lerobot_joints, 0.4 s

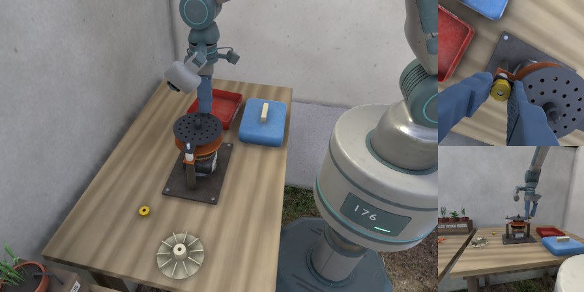R joints 71 25 108 4 48 -13, 204 -477 169, 4 3 -100, 87 49 5, 24. Torso joints 163. Base. Camera 711 -124 620, -61 -38 -69, -52 85 0
{"j1.pos": 71.3, "j2.pos": 24.5, "j3.pos": 107.9, "j4.pos": 3.6, "j5.pos": 48.2, "j6.pos": -12.8, "grip.pos": 26, "t1.pos": 162.9, "forward.pos": 0.0, "left.pos": 0.0, "turn_left.pos": 0.0}

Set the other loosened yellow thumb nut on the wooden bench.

{"j1.pos": 71.2, "j2.pos": 24.5, "j3.pos": 107.8, "j4.pos": 2.7, "j5.pos": 49.5, "j6.pos": -39.1, "grip.pos": 0, "t1.pos": 162.9, "forward.pos": 0.0, "left.pos": -0.1, "turn_left.pos": 0.0}
